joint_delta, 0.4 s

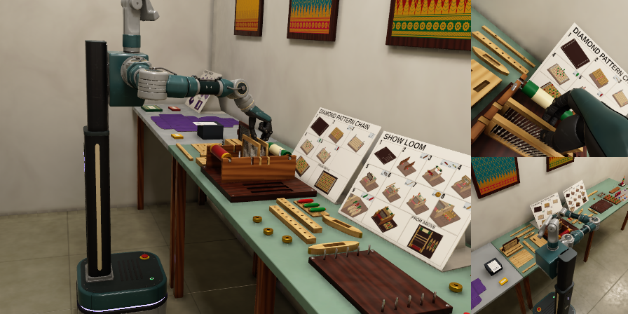R joints 94 93 -97 109 77 -50 19, 482 -423 955, 2 0 -100, 100 3 2, 11, tips 14 34 125, 23 60 125, 6 60 126, -10 43 56, -22 42 51. Torso joints 671. Base. Camera -195 -2113 1348, 32 92 -25, 95 -32 5

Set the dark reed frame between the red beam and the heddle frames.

R502501503501502497499502t500498500i500500501m500500500r500496506l501497506 B500500500
